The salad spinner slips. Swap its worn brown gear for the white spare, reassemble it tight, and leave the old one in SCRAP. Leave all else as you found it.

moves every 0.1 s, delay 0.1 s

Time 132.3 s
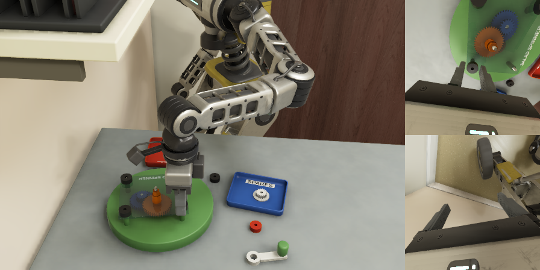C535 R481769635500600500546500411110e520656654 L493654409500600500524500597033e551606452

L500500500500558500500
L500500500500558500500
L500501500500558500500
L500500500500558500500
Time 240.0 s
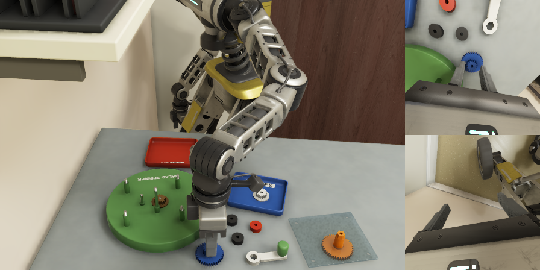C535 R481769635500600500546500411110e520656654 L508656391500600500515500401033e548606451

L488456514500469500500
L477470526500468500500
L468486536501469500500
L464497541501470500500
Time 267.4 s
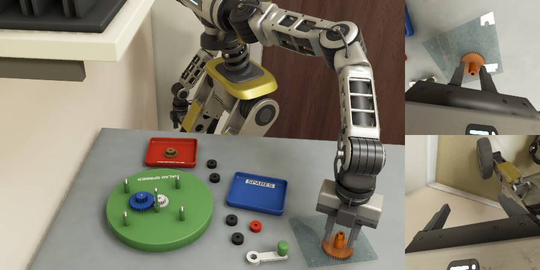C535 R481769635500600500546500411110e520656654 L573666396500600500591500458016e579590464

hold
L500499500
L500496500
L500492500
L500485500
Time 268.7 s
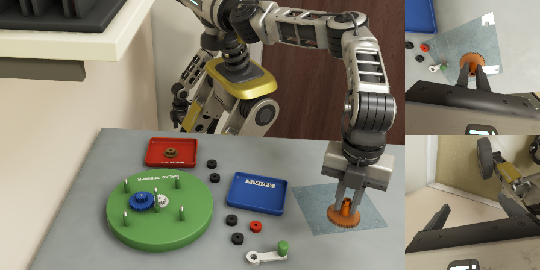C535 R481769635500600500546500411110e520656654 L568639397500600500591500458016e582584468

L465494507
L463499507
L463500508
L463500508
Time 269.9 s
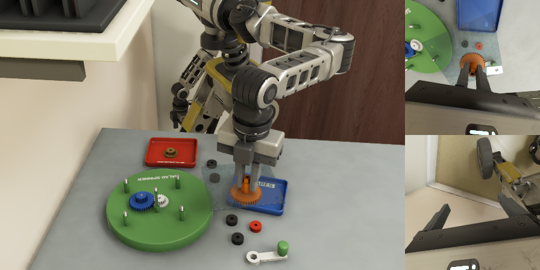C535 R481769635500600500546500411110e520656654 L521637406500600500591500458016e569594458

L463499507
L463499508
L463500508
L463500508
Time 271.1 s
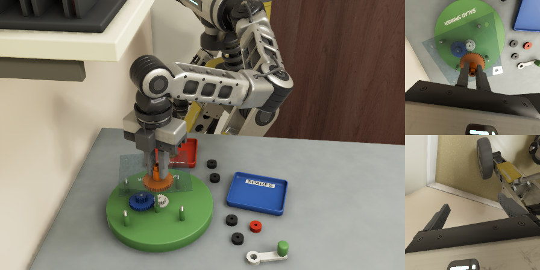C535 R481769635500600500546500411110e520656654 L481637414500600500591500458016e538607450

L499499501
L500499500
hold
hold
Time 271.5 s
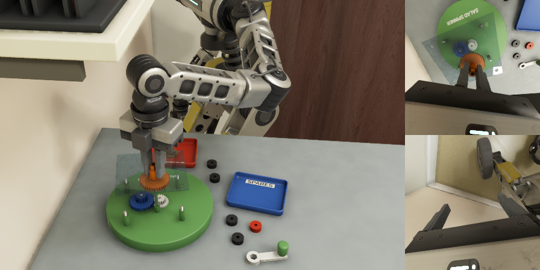C535 R481769635500600500546500411110e520656654 L480637414499600500591501458016e538607450

L500503501
L500506501
L500508500500500499500
L500507501
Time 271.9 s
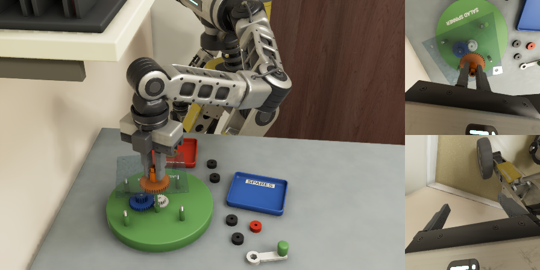C535 R481769635500600500546500411110e520656654 L480639414500600500591500457016e538608450

L500504501
L500501500
hold
hold
hold
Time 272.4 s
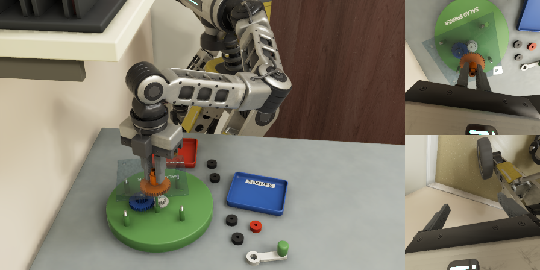C535 R481769635500600500546500411110e520656654 L480641415500600500590500457016e538608450

L500502500
L500504500
L500505500
L500505500
L500505500
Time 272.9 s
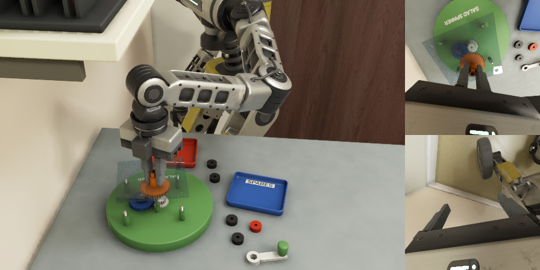C535 R481769635500600500546500411110e520656654 L480643415500600500590500457016e539609450

L500505500
L500505500
L500507500
L500500499500500500500
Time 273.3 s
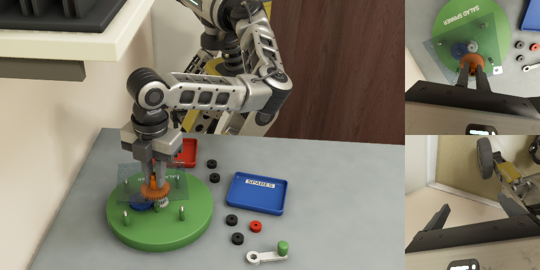C535 R481769635500600500546500411110e520656654 L480644415500600499591500457016e539609451

L500500500
hold
hold
hold
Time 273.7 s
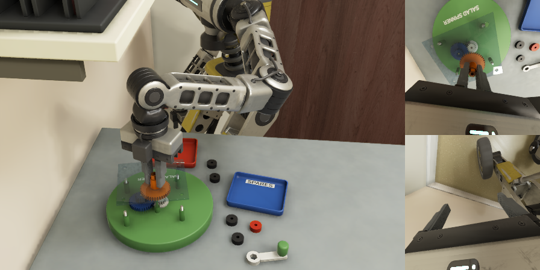C535 R481769635500600500546500411110e520656654 L480644415500600499591500457016e539609451

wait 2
L500500500501500500500
L500499500
hold
L500498500
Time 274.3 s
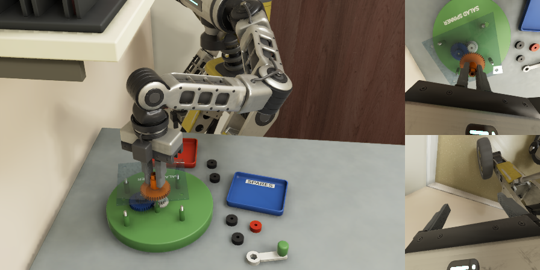C535 R481769635500600500546500411110e520656654 L480643415500600500591500457016e539609450

L500499500
L500502500
L500505500
L501506500
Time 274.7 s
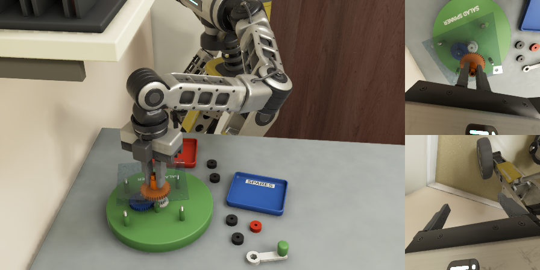C535 R481769635500600500546500411110e520656654 L480644415500600500591500457016e539609451

L501509500
L500500499500500500500
L500500500501500499500
hold
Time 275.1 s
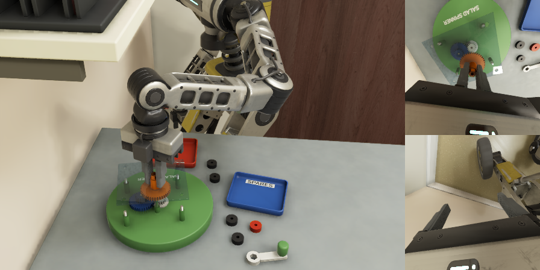C535 R481769635500600500546500411110e520656654 L480644414500600500591500457016e539609451

hold
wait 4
L500499500
L501498500
L501497500
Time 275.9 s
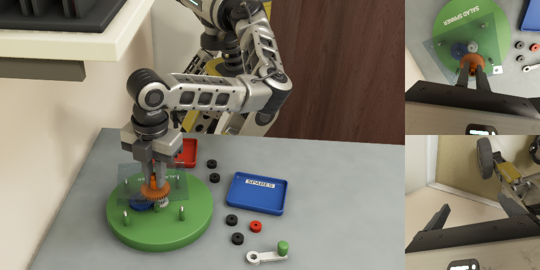C535 R481769635500600500546500411110e520656654 L480644415500600500591500457016e539609451

L500500500
L500503500
L500505500
L500505500
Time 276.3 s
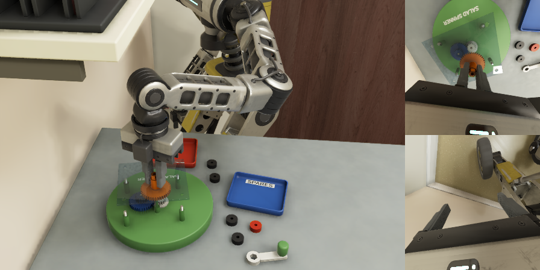C535 R481769635500600500546500411110e520656654 L480644415500600500590500457016e539609451

L500506500
L500506500
L500505500
L500505500
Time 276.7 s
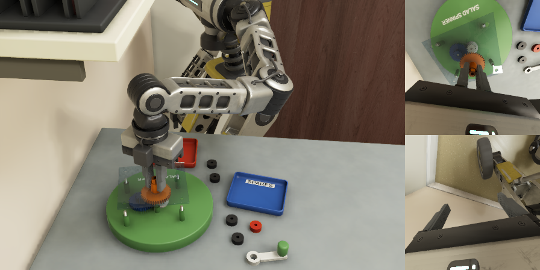C535 R481769635500600500546500411110e520656654 L480647415500600500591500457016e540610451

L500505500
L500505500
L500505500
L500506500
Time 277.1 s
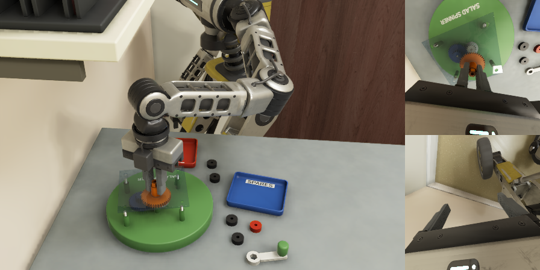C535 R481769635500600500546500411110e520656654 L480649414500600500591500457016e540610451

L500506500
L500505500
L500505500500501501500
L500505500
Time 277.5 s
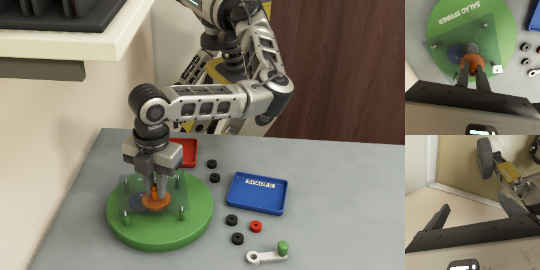C535 R481769635500600500546500411110e520656654 L480652415500600500590500457016e541611451

L500505500
L500505500
L500505500
L500505500
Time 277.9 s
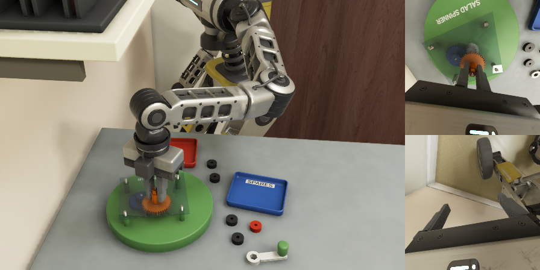C535 R481769635500600500546500411110e520656654 L480654414499600500590501457016e541612451

hold
hold
L500502500500500499522
hold
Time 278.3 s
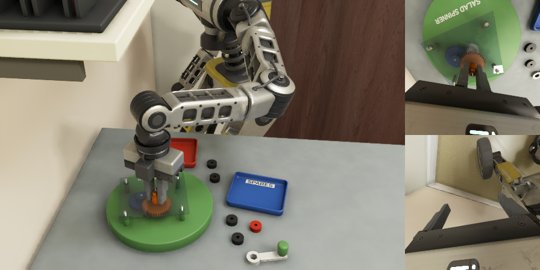C535 R481769635500600500546500411110e520656654 L480655414499600500590501457016e541612451

L500501500
hold
hold
L500494500
L500487500
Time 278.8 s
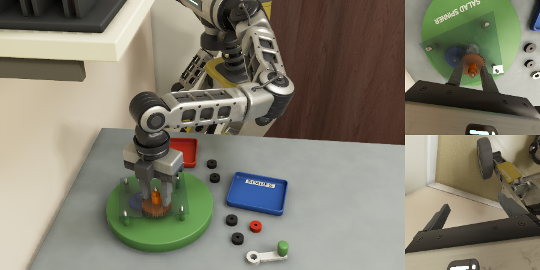C535 R481769635500600500546500411110e520656654 L480655415500600501590500457038e541612451

L501476501
L503467503500499500500
L515474515500494501500
L528488529500489501500
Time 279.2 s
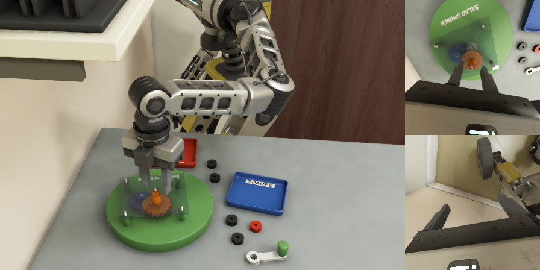C535 R481769635500600500546500411110e520656654 L481644416500600500591501458038e544608451

L536497537500486500500
L537500539500485499500
L537500540501485500500
L538501541501485500500
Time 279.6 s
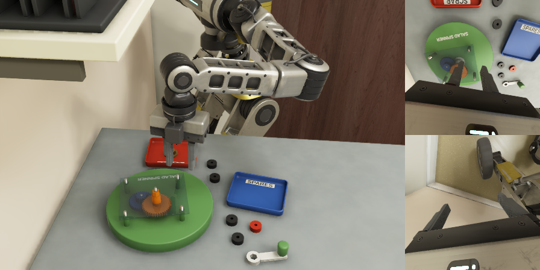C535 R481769635500600500546500411110e520656654 L496642432500600499598500478038e567596457

L535510538501484500500
L530522534502483500500e531470525
L521532522502484500500
L510538510501486500500
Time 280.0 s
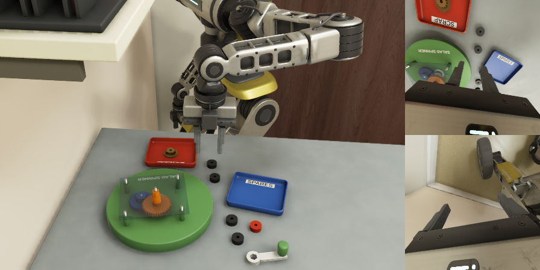C535 R481769635500600500546500411110e520656654 L510649447500600500600500502038e580583466

L503533503500491500500
L500521501500495500500
L500510500500497500500
hold
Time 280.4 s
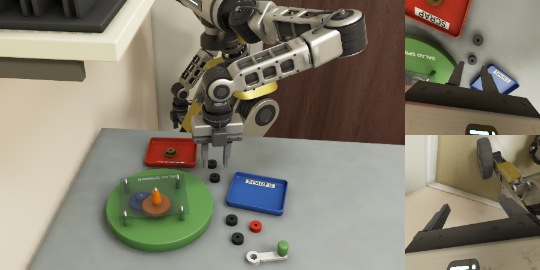C535 R481769635500600500546500411110e520656654 L512661448500600500599500515038e578583465

hold
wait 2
L499504500
L499509500
L499515500
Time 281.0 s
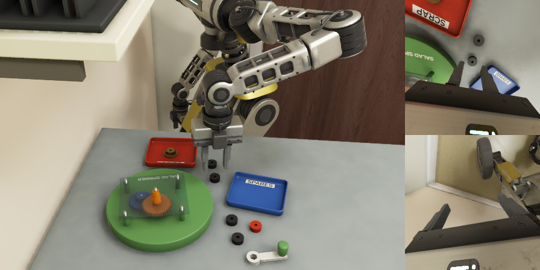C535 R481769635500600500546500411110e520656654 L512662448499600500599501515038e578584465

L500519501
L500516501
L499511500
hold
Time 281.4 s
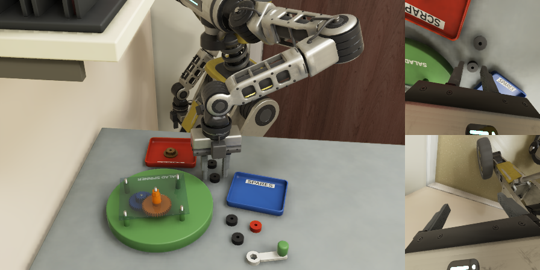C535 R481769635500600500546500411110e520656654 L511669448499600500599501516038e576586463

hold
L500500500
hold
L500500500500501500462
hold
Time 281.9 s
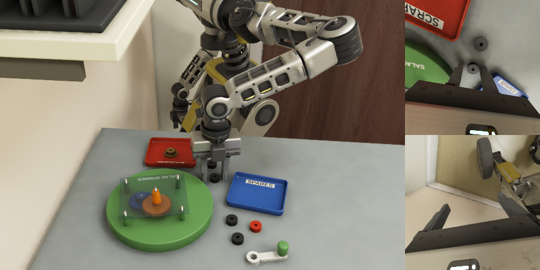C535 R481769635500600500546500411110e520656654 L511670448500600500599500515024e576586463

hold
hold
L500499500
L500493500500499500500
L500485500500496500500
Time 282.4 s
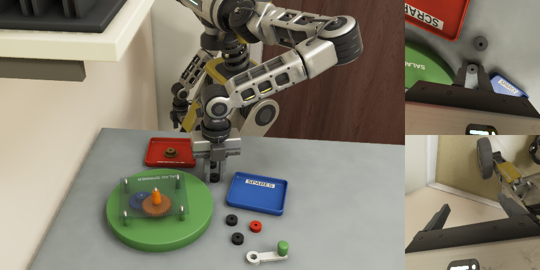C535 R481769635500600500546500411110e520656654 L511668448499600500599501516024e576585463

L501473500500487500500
L500461500500476500500
L496453498501466500500
L491452494501461500500e498506498
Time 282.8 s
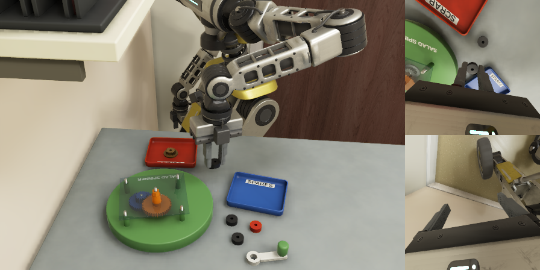C535 R481769635500600500546500411110e520656654 L510650448499600500584501554024e579582466

L478464484501458499500
L466479476501458499500
L462493473500463500500
L464499475499469500500
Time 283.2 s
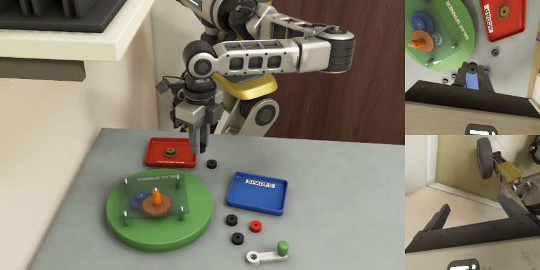C535 R481769635500600500546500411110e520656654 L498642439500600501546500589024e568595457

L473501482500478500500
L483501488500487500500
L492500494499494500500
hold
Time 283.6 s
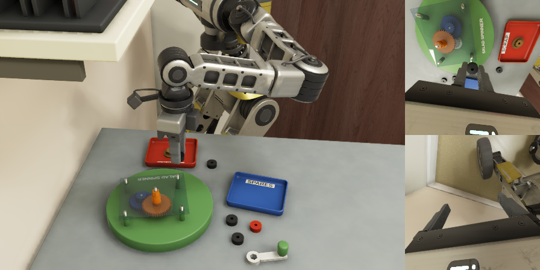C535 R481769635500600500546500411110e520656654 L490642433500600500524500597024e557604453

hold
L500500500500500500500
L500501500
L500507500
L500514500
